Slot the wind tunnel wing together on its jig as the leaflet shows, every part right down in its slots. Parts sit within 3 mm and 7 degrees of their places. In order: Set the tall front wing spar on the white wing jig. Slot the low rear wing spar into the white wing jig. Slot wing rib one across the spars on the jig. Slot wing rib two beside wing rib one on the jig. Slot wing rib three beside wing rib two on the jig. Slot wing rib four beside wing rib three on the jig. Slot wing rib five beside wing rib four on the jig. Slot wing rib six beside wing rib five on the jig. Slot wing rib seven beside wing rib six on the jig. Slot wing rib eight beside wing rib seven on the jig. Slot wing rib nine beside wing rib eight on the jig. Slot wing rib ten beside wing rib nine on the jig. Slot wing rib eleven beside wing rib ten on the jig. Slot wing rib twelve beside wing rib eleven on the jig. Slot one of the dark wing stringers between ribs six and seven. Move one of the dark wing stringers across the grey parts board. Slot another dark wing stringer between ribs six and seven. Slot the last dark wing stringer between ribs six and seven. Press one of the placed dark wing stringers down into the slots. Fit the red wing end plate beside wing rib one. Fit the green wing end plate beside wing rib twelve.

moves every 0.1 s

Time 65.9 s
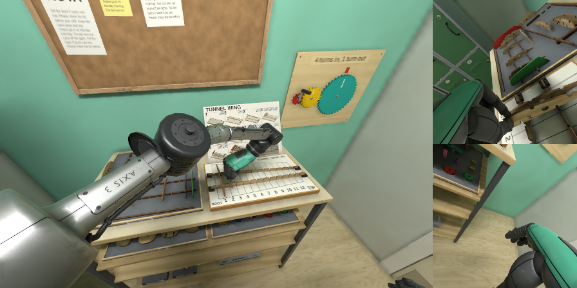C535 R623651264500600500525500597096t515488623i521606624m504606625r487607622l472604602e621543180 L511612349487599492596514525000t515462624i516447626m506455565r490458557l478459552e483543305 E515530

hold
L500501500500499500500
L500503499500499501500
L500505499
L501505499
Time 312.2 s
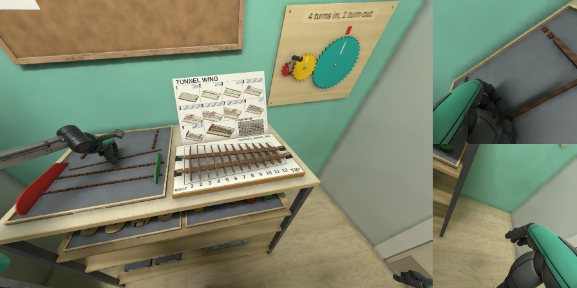C539 R621647255500600500525500597096t515488623i521606624m504606625r487607622l472604602e617540171 L389610357498600504539505408007t518469606i518437608m506457574r490460566l479461560e376541254 E515530

L500505500
L500505500
L500505500
L500505500
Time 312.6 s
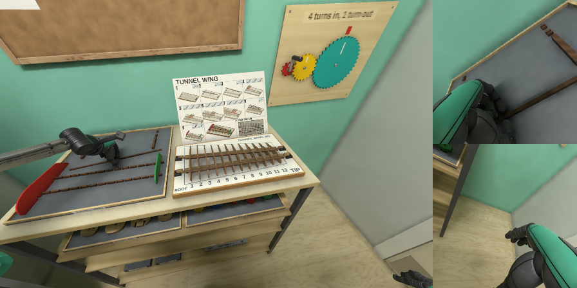C539 R621647255500600500525500597096t515488623i521606624m504606625r487607622l472604602e617540171 L389612357498600505539505408007t518469606i518437608m506457574r490460566l479461560e376541254 E515530

L500500500
hold
Lt500500501
hold
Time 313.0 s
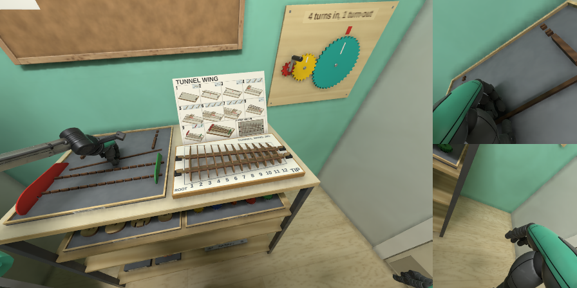C539 R621647255500600500525500597096t515488623i521606624m504606625r487607622l472604602e617540171 L389612357498600504539505408007t518469606i518437608m506457574r490460566l479461560e376541254 E515530

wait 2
Lt500499500i500502500
L500501499t500495500i501505500
L500502499
L500503500i501505500
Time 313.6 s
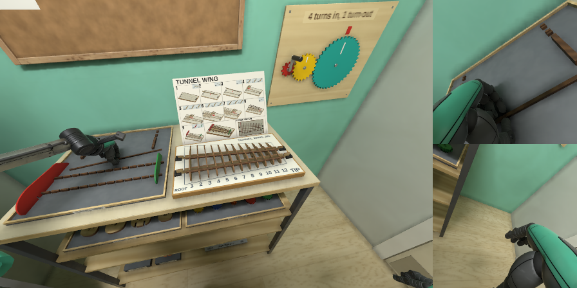C539 R621647255500600500525500597096t515488623i521606624m504606625r487607622l472604602e617540171 L389612357498600505539505408001t518465606i519441608m506457574r490460566l479461560e376541254 E515530

Li500505500
Li500505500
Lt500499500i500505500
Lt500502500i500501500
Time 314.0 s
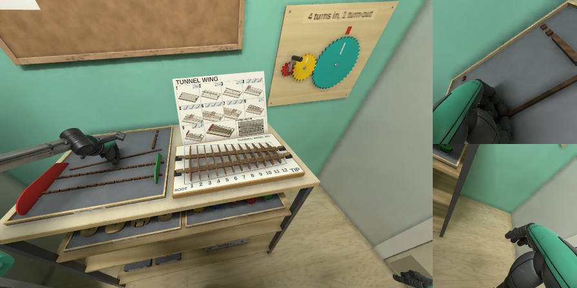C539 R621647255500600500525500597096t515488623i521606624m504606625r487607622l472604602e617540171 L389612357498600505539505408000t517464606i519446608m507457574r490460566l479461560e376541254 E515530

Lt500499498i500502498m500500498r500500498l500500498
Lm500500497r500500497l501500497
Lt501496499i501503499m500500497
Lm500500497r500500497l501499497
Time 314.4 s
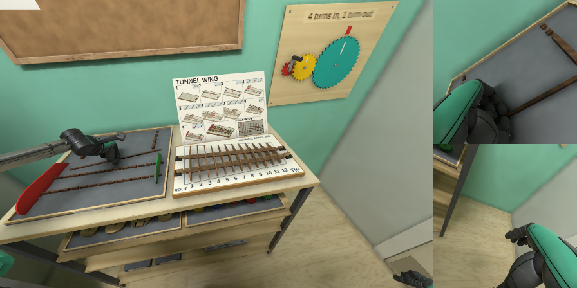C539 R621647255500600500525500597096t515488623i521606624m504606625r487607622l472604602e617540171 L389612357498600505540505408000t518464605i519446607m507456571r490460563l479461557e376541254 E515530

L500499499m500500497r500500497
L500491499t500497499i500503499m500500497l500500498
L500478500i500504498m500500497r500500497l500500498
L500462501m500500497l500500498
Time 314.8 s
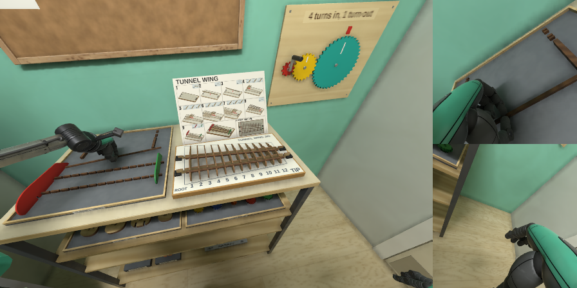C539 R621647255500600500525500597096t515488623i521606624m504606625r487607622l472604602e617540171 L389606357498600505539505408000t518463606i519446608m507456567r490460560l479460554e376540253 E515530

L500452500
L502447499m500499498r500499499l500499499
L507448500499501500500
L523461501499502500500
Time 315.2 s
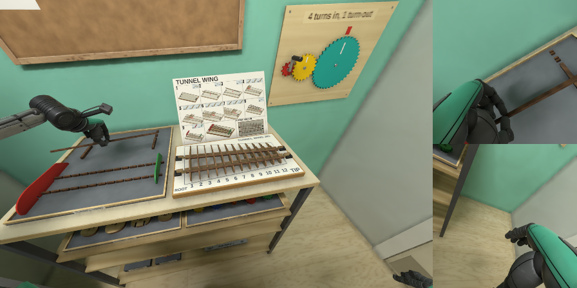C539 R621647255500600500525500597096t515488623i521606624m504606625r487607622l472604602e617540171 L391585357497600504539505408000t518463606i519446608m507455565r490459558l478460553e376539251 E515530

L541477502499503501500m500500499r500499499l500499499
L553491503499503501500
L556497503499503501500
L557500502499503500500
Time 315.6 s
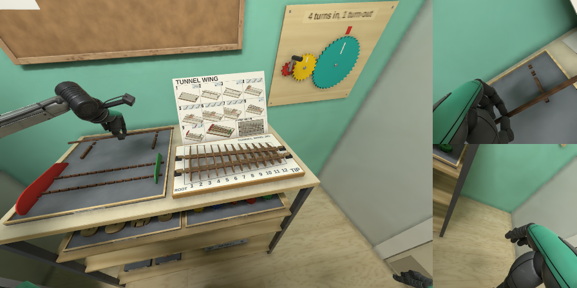C539 R621647255500600500525500597096t515488623i521606624m504606625r487607622l472604602e617540171 L412582358496600503535505406000t518463606i519446608m507456564r490458557l478459552e378539259 E515530

L557500502499503500500
L557499503499503500500
L557500503499504501500e518501536
L556500502499504501500e521501535
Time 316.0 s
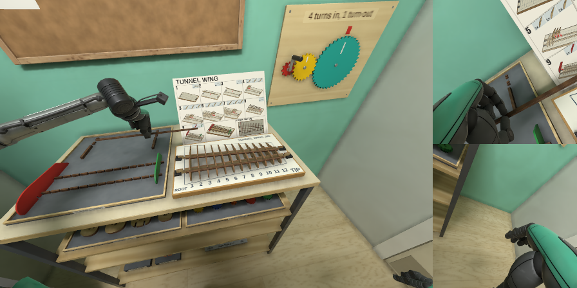C539 R621647255500600500525500597096t515488623i521606624m504606625r487607622l472604602e617540171 L433582359496600502531503405000t518463606i519446608m507456564r490458557l478459552e384541273 E515530

L556499502500503501500e525501536
L557500502499503500500
L556500502499503500500
L556500502499504501500
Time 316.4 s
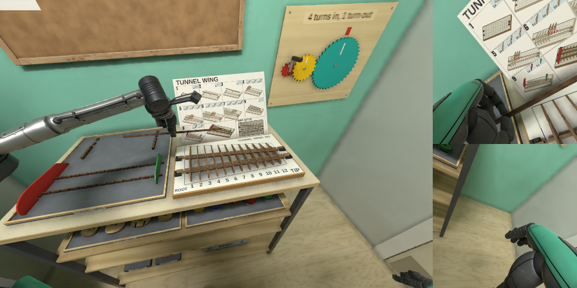C539 R621647255500600500525500597096t515488623i521606624m504606625r487607622l472604602e617540171 L459582361495600501526502404000t518463606i519446608m507456564r490458557l478459552e395542288 E515530

L556500502500504501500
L557500502500503501500e540499530
L557500502500503500500e542497527
L557499502500503500500e544497524
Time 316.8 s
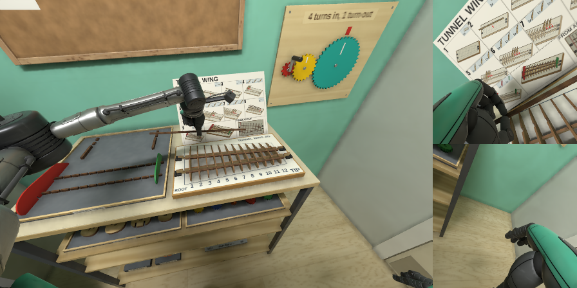C539 R621647255500600500525500597096t515488623i521606624m504606625r487607622l472604602e617540171 L482582362494600501521502402000t518463606i519446608m507456564r490458557l478459552e411542301 E515530

L556499502500503500500
L556501502500504501500
L553505502499504500500
L539519501
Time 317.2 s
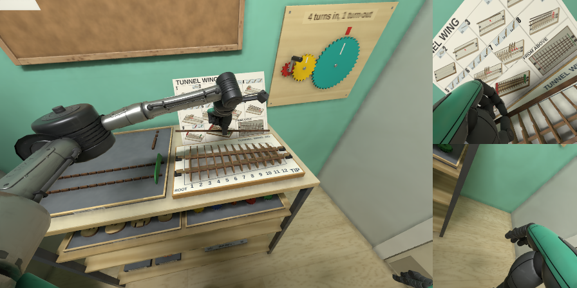C539 R621647255500600500525500597096t515488623i521606624m504606625r487607622l472604602e617540171 L505584364493600500517501401000t518463606i519446608m507456564r490458557l478459552e430543308 E515530

L523532500500501500500e520511504
L509535500e507511501
L502526500
L499513500
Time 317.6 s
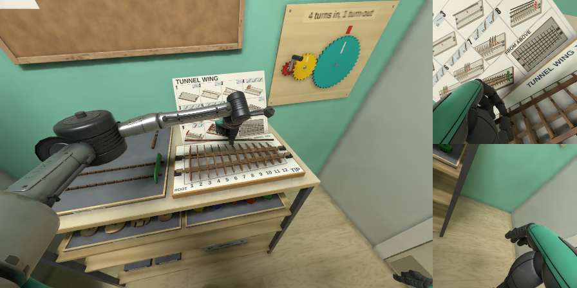C539 R621647255500600500525500597096t515488623i521606624m504606625r487607622l472604602e617540171 L509596364493600500516501401000t518463606i519446608m507456564r490458557l478459552e436547309 E515530

hold
L500500500
hold
hold
L499502500
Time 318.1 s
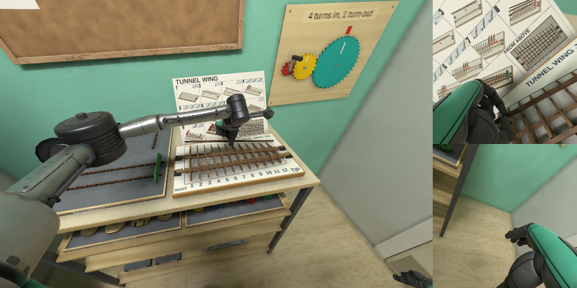C539 R621647255500600500525500597096t515488623i521606624m504606625r487607622l472604602e617540171 L509596364493600500516501401000t518463606i519446608m507456564r490458557l478459552e436547309 E515530

L499504500500500499500
L499505500
L500505500500501498500
L500505500
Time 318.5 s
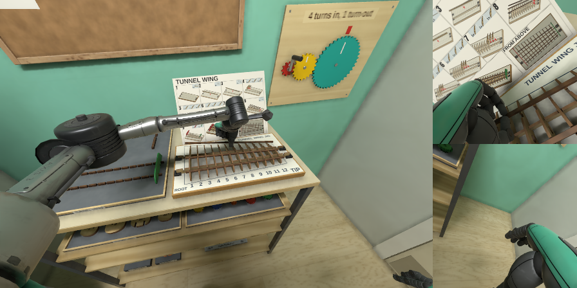C539 R621647255500600500525500597096t515488623i521606624m504606625r487607622l472604602e617540171 L508598364495600500516501401000t518463606i519446608m507456564r490458557l478459552e435548309 E515530

L499505500
L499505500500500499500
L500505500499500498500
L500505500
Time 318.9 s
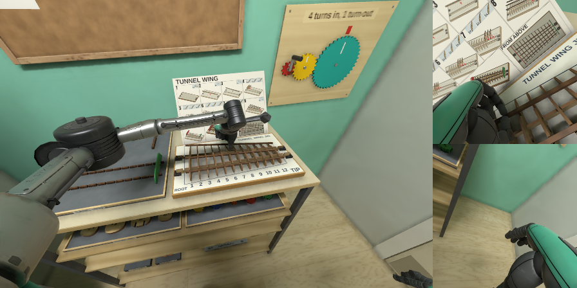C539 R621647255500600500525500597096t515488623i521606624m504606625r487607622l472604602e617540171 L508600364497600500515500401000t518463606i519446608m507456564r490458557l478459552e434550308 E515530

L499505500
L499505500
L500505500
hold
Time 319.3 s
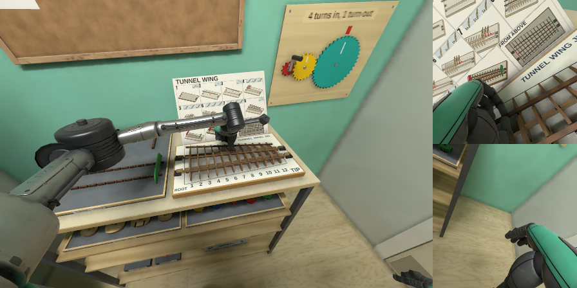C539 R621647255500600500525500597096t515488623i521606624m504606625r487607622l472604602e617540171 L508602364497600499515500401000t518463606i519446608m507456564r490458557l478459552e434551308 E515530

hold
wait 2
L500500500
L500502499500500499500
L499503499
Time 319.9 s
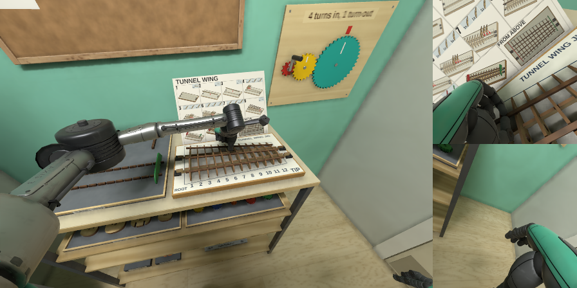C539 R621647255500600500525500597096t515488623i521606624m504606625r487607622l472604602e617540171 L508603364498600499515500401000t518463606i519446608m507456564r490458557l478459552e434551308 E515530

L499503500501500498500
L499503500
L499503500500500499500
L500502500
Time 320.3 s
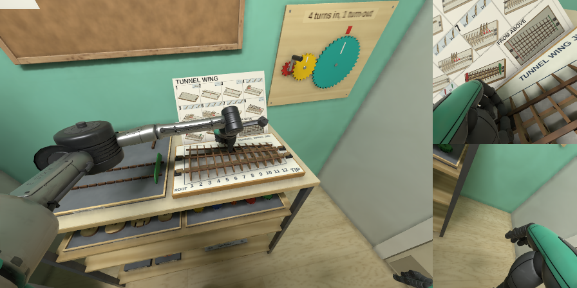C539 R621647255500600500525500597096t515488623i521606624m504606625r487607622l472604602e617540171 L508604364500600500515500401000t518463606i519446608m507456564r490458557l478459552e433552308 E515530

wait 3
Lt500499500i500502499
Lt500500501i500501500
Lt500501500i500499500
Lt500502500i500498500
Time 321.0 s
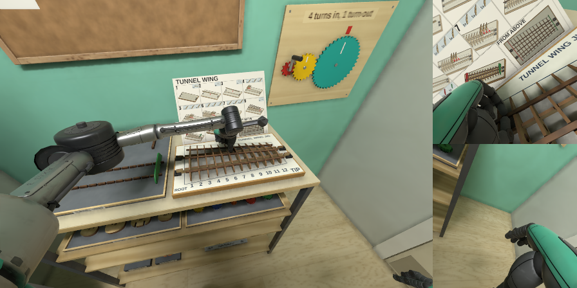C539 R621647255500600500525500597096t515488623i521606624m504606625r487607622l472604602e617540171 L508604364500600500515500401000t517464606i519446608m507456564r490458557l478459552e433552308 E515530

Lt500503500i500497499
Lt500504502i499497500
Lt500507502i499494500m500501504r500500502l500500502
Lt500508501m500500506r500500504l501503503
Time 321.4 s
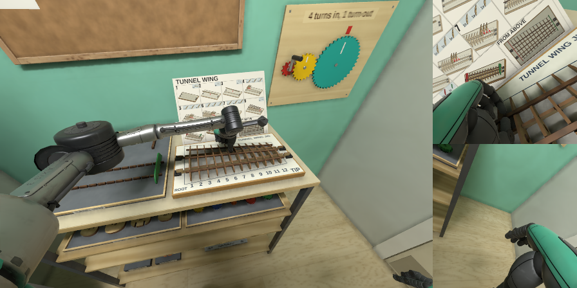C539 R621647255500600500525500597096t515488623i521606624m504606625r487607622l472604602e617540171 L508604364500600500515500401002t518466605i518442608m507456565r490458558l478459552e433552308 E515530

Lt500508501m500501507r500501503l501502504
Lt500507502m500500506r500503504l500501502
Lt500506502i500499500m500500502r500502504l500500502
Lm499500502r500501503l500500502
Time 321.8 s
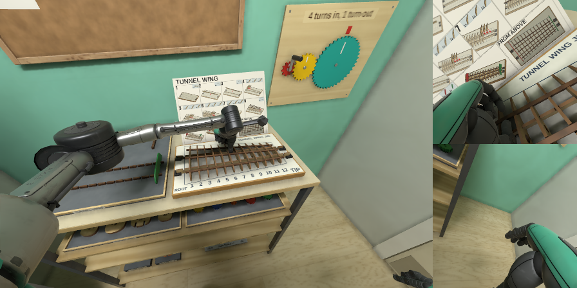C539 R621647255500600500525500597096t515488623i521606624m504606625r487607622l472604602e617540171 L508604364500600500515500401008t518471605i518438608m507457573r490461563l478461556e433552308 E515530

L500501499
L500499500m500500502r500499501l500500502
L500493500t500503502r500499501
L500484499t500502501r500499501l501500502
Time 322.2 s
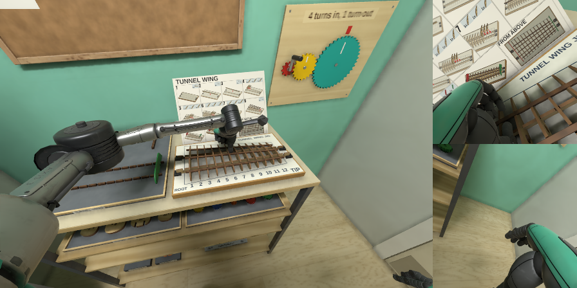C539 R621647255500600500525500597096t515488623i521606624m504606625r487607622l472604602e617540171 L508604364499600499515499401011t518473606i518438608m506457574r490460565l478461558e433551308 E515530

L500477496501499500500t500498501r500500501
L501477489501498500500t500495499e499488501
L503483481502497501500t500494499
L505491473503496503500t500496500
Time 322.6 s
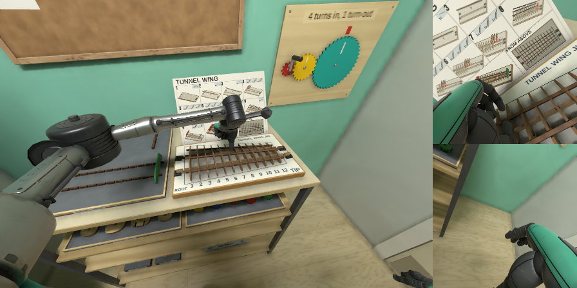C539 R621647255500600500525500597096t515488623i521606624m504606625r487607622l472604602e617540171 L509595360499600501518501402008t518470606i518438608m507457574r490460566l479461560e432548308 E515530

L506500471502496503500t500498500
L505505476502497503500
L502505485501498502500
L501502493
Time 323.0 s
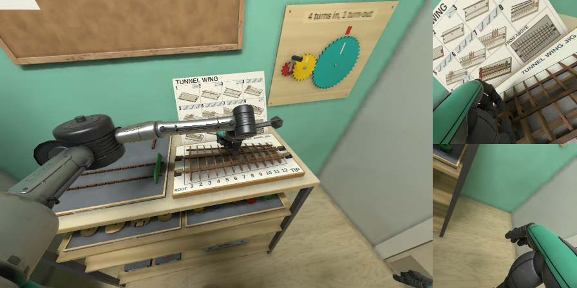C539 R621647255500600500525500597096t515488623i521606624m504606625r487607622l472604602e617540171 L510596351495600504522505403006t518468606i518438608m507457574r490460566l479461560e434549309 E515530

hold
hold
hold
L500505500
L500511500
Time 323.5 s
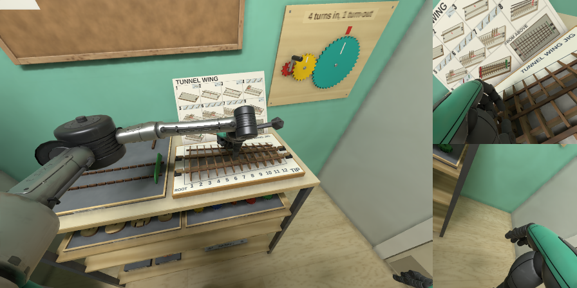C539 R621647255500600500525500597096t515488623i521606624m504606625r487607622l472604602e617540171 L511596350495600504522505403006t518468606i518438608m507457574r490460566l479461560e434549309 E515530

L500513500
L500511500500499501500
L500507500
L500502500500500500500
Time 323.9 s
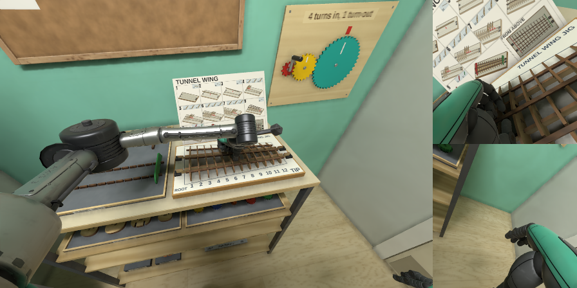C539 R621647255500600500525500597096t515488623i521606624m504606625r487607622l472604602e617540171 L511601350494600504523505403006t518468606i518438608m507457574r490460566l479461560e435551308 E515530

hold
hold
Lt500498500i500503500
L500500500t500496500i501505500
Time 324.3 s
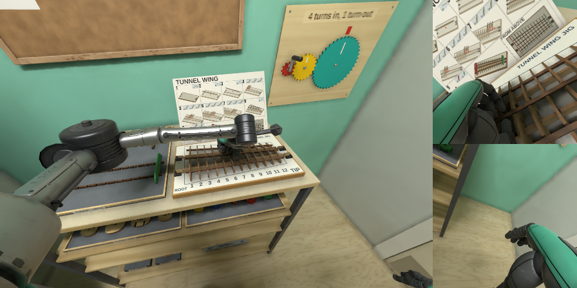C539 R621647255500600500525500597096t515488623i521606624m504606625r487607622l472604602e617540171 L511601350495600504523505403006t518468606i518438608m507457574r490460566l479461560e435551308 E515530

hold
Lt500497500i501505500
Lt500498500i500505500
Li500505500
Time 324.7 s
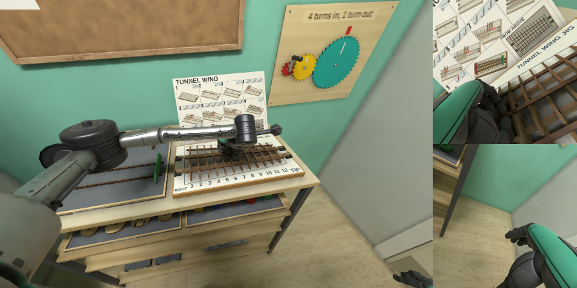C539 R621647255500600500525500597096t515488623i521606624m504606625r487607622l472604602e617540171 L511601350495600504523505403000t518464606i519445608m507457574r490460566l479461560e435551308 E515530

Lt500503500i500505500
Lt500500499i500502499m500500499l500500499
Lt501498498i501502497m500500497r500500497l500500497
Lt500496498
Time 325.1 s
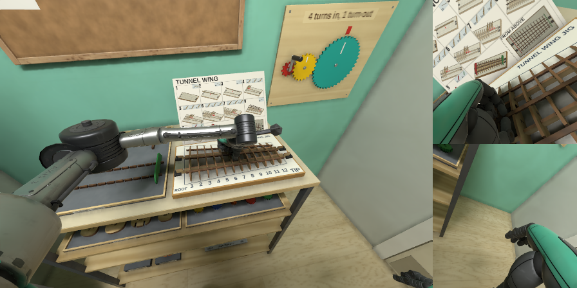C539 R621647255500600500525500597096t515488623i521606624m504606625r487607622l472604602e617540171 L511601350495600504523505403000t518465606i519447607m507456572r490460564l479461558e435551308 E515530

Lt500495498i500503498m500500497r500500497
Lt500496499m500500497r500500497l501500498
Lm500500497l501499498
Li501504499m500500497r500500497l500499498
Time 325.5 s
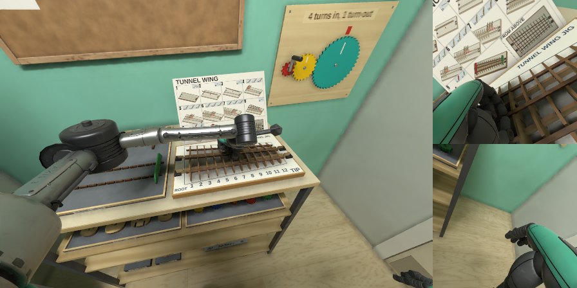C539 R621647255500600500525500597096t515488623i521606624m504606625r487607622l472604602e617540171 L511601350495600504523505403000t518464606i519446608m507456569r491460561l479460555e435551308 E515530

Lm500500497l500500498
L501500500m500500497r500499498l500500498
hold
L501500500m500499498r499499499l500499499
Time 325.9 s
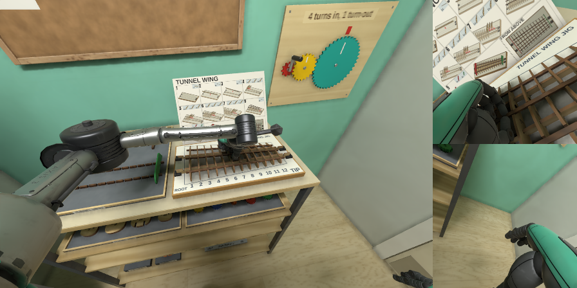C539 R621647255500600500525500597096t515488623i521606624m504606625r487607622l472604602e617540171 L511601350495600504523505403000t518464606i519447608m507456566r491460559l479460553e435551309 E515530

L501500500
Lr499499499l500499499
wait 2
Lt500498499i500502499
Lt500501500i500501500r500501500
